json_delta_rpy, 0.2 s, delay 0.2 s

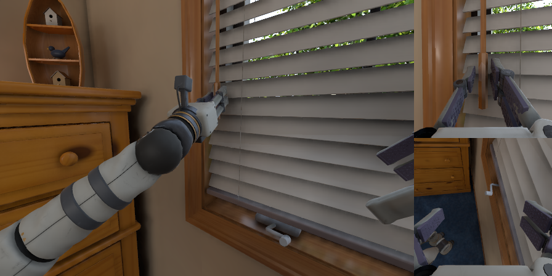R 321 -233 1130, 60 32 -73, 58 -81 12, 120. L 595 -75 1244, 78 -48 39, -53 -85 1, 26. Camera 143 -9 1220, 98 -10 -17, -10 -100 0

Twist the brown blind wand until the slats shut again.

{"left": {"position": {"x": -0.1, "y": -1.3, "z": -0.4}, "rotation": {"roll": -0.2, "pitch": 0.0, "yaw": 5.0}, "grip": 0.11}}
